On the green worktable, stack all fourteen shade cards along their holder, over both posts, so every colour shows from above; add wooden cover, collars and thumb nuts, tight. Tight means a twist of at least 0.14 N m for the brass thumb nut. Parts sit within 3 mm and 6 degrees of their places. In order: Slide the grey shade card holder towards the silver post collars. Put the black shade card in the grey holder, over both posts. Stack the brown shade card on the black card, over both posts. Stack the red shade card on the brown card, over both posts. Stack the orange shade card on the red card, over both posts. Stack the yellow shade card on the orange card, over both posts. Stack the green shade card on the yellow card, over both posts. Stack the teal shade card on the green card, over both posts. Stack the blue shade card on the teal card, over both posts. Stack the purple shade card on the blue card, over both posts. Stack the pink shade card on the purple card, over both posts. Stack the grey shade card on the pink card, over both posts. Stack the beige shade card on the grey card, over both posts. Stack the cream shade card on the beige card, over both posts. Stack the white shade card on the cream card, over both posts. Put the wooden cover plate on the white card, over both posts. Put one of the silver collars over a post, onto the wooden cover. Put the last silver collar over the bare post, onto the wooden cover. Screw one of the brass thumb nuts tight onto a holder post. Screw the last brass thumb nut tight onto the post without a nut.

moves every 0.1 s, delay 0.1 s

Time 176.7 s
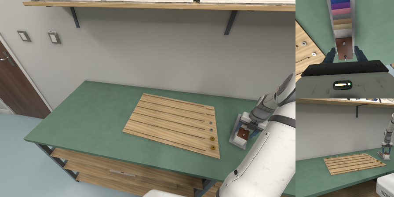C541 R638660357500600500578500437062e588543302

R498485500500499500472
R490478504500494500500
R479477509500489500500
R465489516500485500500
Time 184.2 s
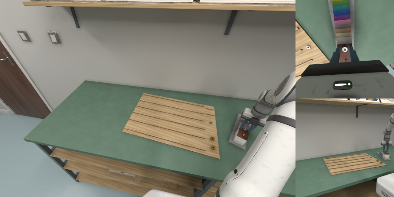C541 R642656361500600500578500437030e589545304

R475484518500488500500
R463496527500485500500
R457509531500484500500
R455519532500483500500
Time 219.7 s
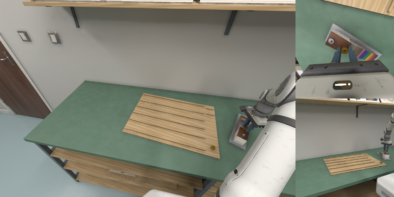C541 R642655361500600500514500599024e589544304

R499500500500553501500
R499500500500552501500
R499500500500552501500
R500500500500553501500
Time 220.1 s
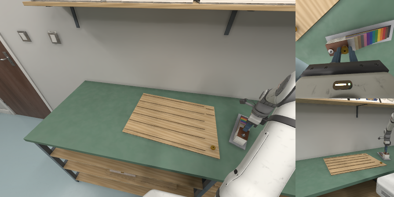C541 R642656361500600501580499561024e589544304

R500500500500553501500
R500500500500552501500
R500500500500552501500
R500500500500553501500
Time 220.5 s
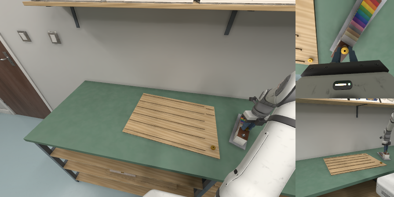C541 R642656361500600500599500487024e589544304

R500499500500553501500
R500499500500552501500
R500499500500552500500
R500499500500553500500
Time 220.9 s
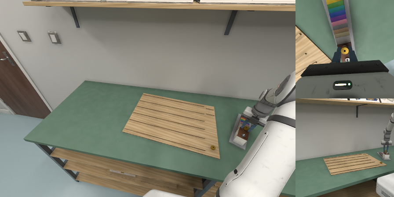C541 R642656361500600500562500421024e589544304

R500499500501553500500
R500499500501552500500
R500499500500552501500
R500499500500553501500
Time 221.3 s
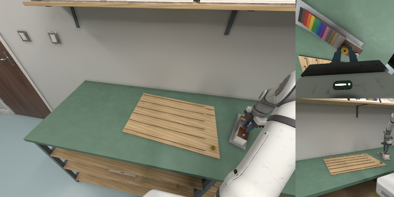C541 R642656361500600500488500401024e589544304

R500499500500553500500
R500499500500552500500
R500499500500552500500
R500499500500552500500
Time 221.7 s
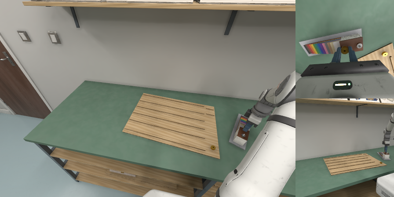C541 R642656361500600500422500438023e589545304

R500499500500552500500
R500499500500553500500
R500499500500548500500
R500499500500538501500
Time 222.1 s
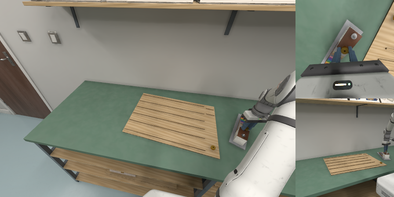C541 R642656361500600500401500510023e589545304

R500499500500524501515
R500499500500511500510
hold
hold
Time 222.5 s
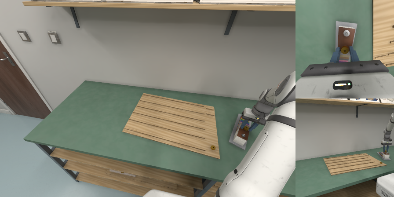C541 R642655361500600500412500547034e589545304

hold
hold
R499500500500487500500
R500500500500473500500
R500500500500459500500
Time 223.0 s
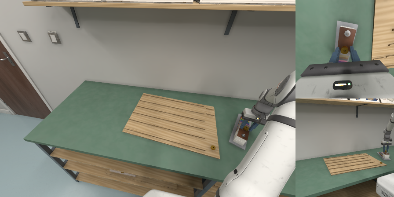C541 R642656362500600500407500536033e589545304

R500500499500449500500
R500500499500444500500
R500500500501444500500
R500500500501444500500
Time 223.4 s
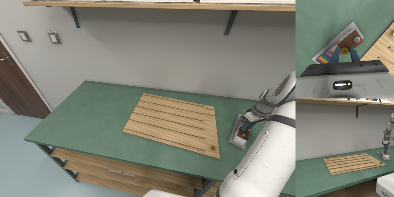C541 R642656361500600500407500463033e589545304

R500500500500443500500
R500499500500443499500
R500500500500444499500
R500500499500444500500
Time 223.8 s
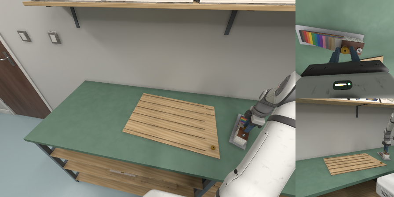C541 R642656361500600500466501406033e589544304

R500500500500443500500
R500500500500443500500
R500500500500444499500
R500500500500444499500
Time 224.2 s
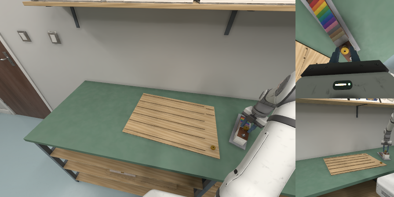C541 R642656361500600500547500412033e589545304

R500499500500443500500
R500499500500443500500
R500500499500444499500
R500500499500444499500
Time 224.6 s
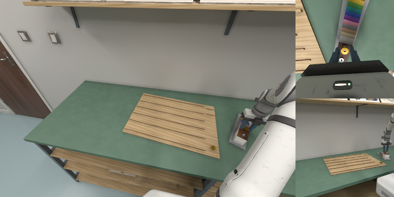C541 R642656361500600500597500476033e589545304

R500500500500443500500
R500500500500443500500
R500500500500444499500
R500500500500444499500
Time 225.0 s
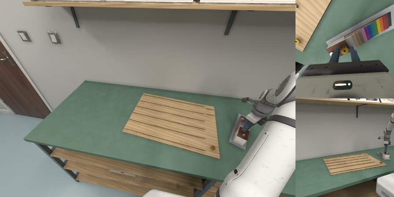C541 R642656361500600500583500557033e589545304

R500500500500443500500
R500500500500443500500
R500500500500446499500
R499500500500454499500
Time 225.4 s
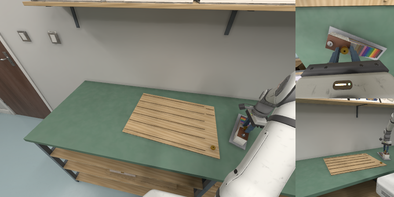C541 R642656361500600500513500599033e589545304

R500500500500465500500
R500499500500481500500
hold
hold
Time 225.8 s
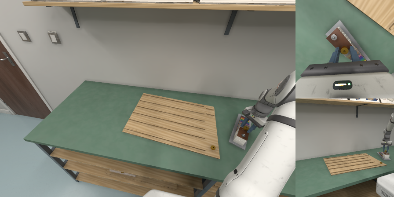C541 R642656361500600500471500596033e589545304

hold
R500500500500500500479
hold
hold
R500500500
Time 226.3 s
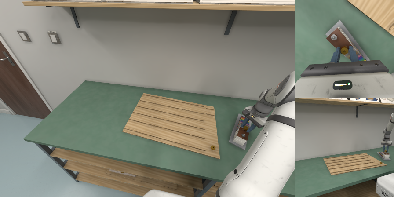C541 R642656361500600500471500596025e589545304

R500500500500502500500
R500500500500512501500
R500500500500524501500
R500500500500537500500
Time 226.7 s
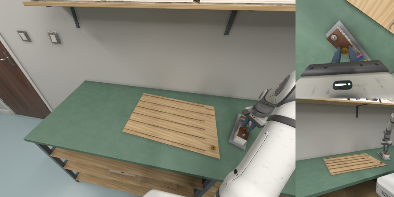C541 R642656361500600500478500598024e589545304

R500500500500547500500
R500500500500551500500
R500500500500552500500
R500500500500552500500
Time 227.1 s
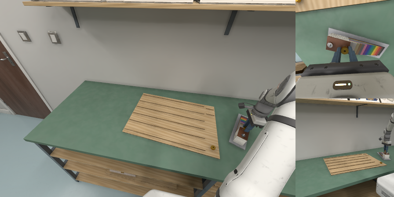C541 R642656361500600500541500591024e589545304

R500500500500552500500
R500500500500552500500
R500500500500552501500
R500500500500551501500
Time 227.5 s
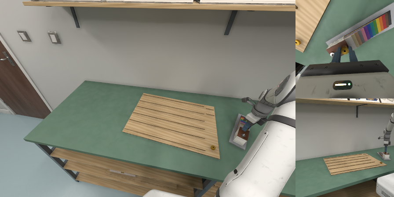C541 R642656361500600500593500537024e589545304

R500500500500552500500
R500500500500552500500
R500500500500552501500
R500500500500552501500
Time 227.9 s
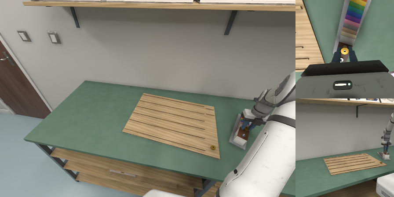C541 R642656361500600500592500462024e589545304

R500500500500552500500
R500500500500552500500
R500500500500552500500
R500500500501552500500
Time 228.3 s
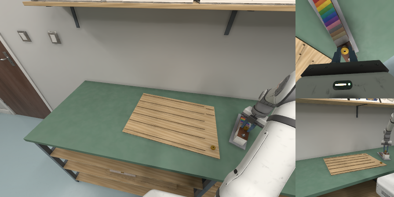C541 R642656361500600500540500408024e589545304

R500500500501552500500
R500500500500552501500
R500500500500552501500
R500499500500552500500
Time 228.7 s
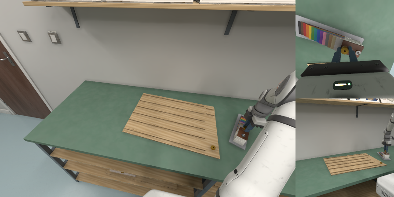C541 R642656361500600500464500407024e589545304

R500499500500550500500
R500499500500540500500
R500499500500529500500
R500499500500524500500
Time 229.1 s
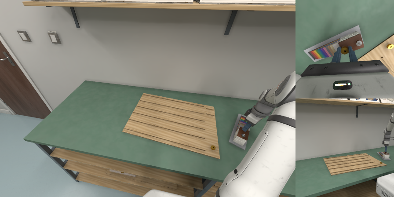C541 R642656361500600500413500451024e589545304

R500499500500523500500
R500499500500518500500
R500499500500512500500
R500499500500509500500
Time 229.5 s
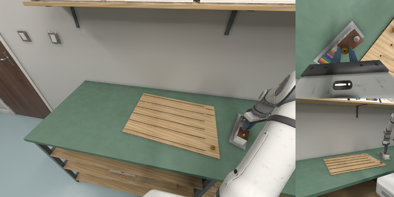C541 R642656361500600500402500481024e589545304

R500500500500499500500
hold
hold
hold
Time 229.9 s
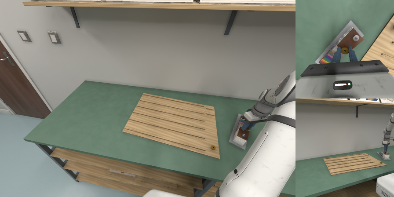C541 R642656361500600500401500484024e589545304

hold
R500500499500499500515
R500500499500499500510
R500500499500500500500
hold
